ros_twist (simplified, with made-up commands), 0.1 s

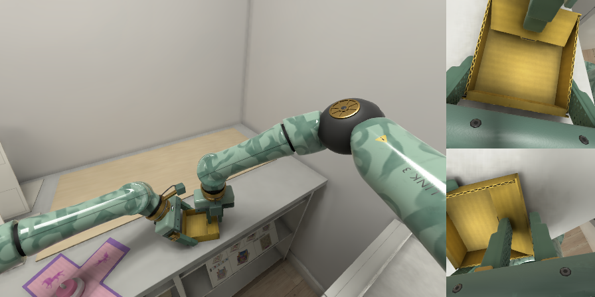R 505 -50 38, 0 0 -100, -1 -100 0, 23. L 507 23 16, -1 -62 -79, -100 1 0, 98. Base. Camera 178 -16 529, 81 -15 -56, -18 -98 0

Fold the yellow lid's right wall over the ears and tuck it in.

right_twist: {linear: {x: -0.001, y: -0.011, z: -0.036}, angular: {x: 0.00, y: 0.00, z: 0.00}}
right_gripper: {position: 0.023}
left_twist: {linear: {x: 0.000, y: 0.000, z: 0.000}, angular: {x: 0.00, y: 0.00, z: 0.00}}
left_gripper: {position: 0.094}
cmd_vel: {linear: {x: 0.000, y: 0.000}, angular: {z: 0.00}}
